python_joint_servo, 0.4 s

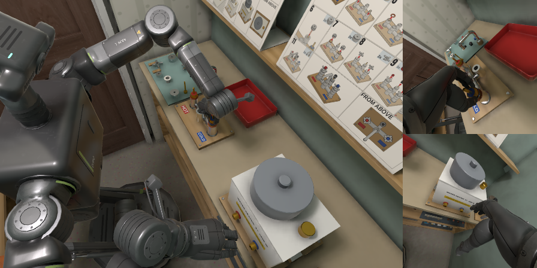R joints 86 82 -57 138 -102 87 -125, 363 -294 236, 0 0 -100, 100 0 0, 96, tips 15 -12 123, 21 106 124, 4 106 125, -13 107 122, -28 104 102. L joints 113 15 -121 89 100 -102 164, 476 156 115, 0 0 -100, 16 -99 0, 20, tips 15 -25 124, 23 -60 125, 6 -62 125, -10 -43 56, -22 -42 51. Torso joints 255. Base. Camera 347 -406 834, 8 56 -82, 99 -17 -2
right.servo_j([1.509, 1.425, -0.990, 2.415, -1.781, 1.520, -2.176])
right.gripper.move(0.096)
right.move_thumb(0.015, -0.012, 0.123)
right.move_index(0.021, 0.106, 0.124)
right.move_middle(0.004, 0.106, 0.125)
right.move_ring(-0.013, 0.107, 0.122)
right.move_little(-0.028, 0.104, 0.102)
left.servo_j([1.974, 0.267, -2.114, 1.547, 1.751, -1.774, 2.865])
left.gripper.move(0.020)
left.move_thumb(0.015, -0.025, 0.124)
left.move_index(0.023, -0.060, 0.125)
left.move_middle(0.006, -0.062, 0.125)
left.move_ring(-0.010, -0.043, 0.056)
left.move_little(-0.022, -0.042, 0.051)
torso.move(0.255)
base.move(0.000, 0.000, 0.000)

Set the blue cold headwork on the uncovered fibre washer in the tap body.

left.servo_j([1.969, 0.272, -2.117, 1.555, 1.746, -1.769, 2.870])
left.gripper.move(0.006)
left.move_thumb(0.017, -0.047, 0.117)
left.move_index(0.022, -0.049, 0.121)
left.move_middle(0.005, -0.052, 0.120)
left.move_little(-0.021, -0.041, 0.051)
